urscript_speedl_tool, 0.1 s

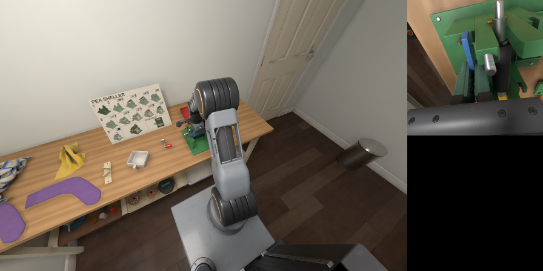R -41 632 542, 0 100 0, -44 0 90, 5. Base. Camera 756, 0 78 63, 100 0 0

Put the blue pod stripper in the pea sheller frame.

speedl(in_tool([0.000, -0.002, -0.151, 0.00, 0.00, 0.00]), a=5)
rq_move(255)
set_base([0.000, 0.000, 0.00])
